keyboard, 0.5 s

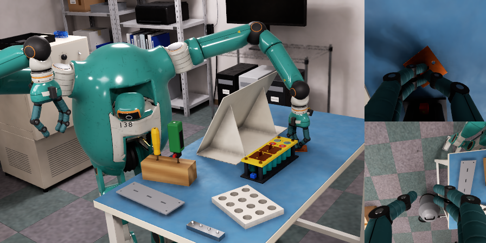R -412 460 1232, 0 100 0, 67 0 74, 28, tips 0 -23 146, 12 22 147, -12 22 147. L 402 774 1683, 1 100 8, 62 6 -78, 0, tips 0 5 144, 12 -5 146, -12 -3 145. Base. Camera 793, -3 35 93, 100 8 0

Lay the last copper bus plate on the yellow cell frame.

R> x1 L> r22 thumb 0 -1 0 index 0 0 1 middle 0 -1 1
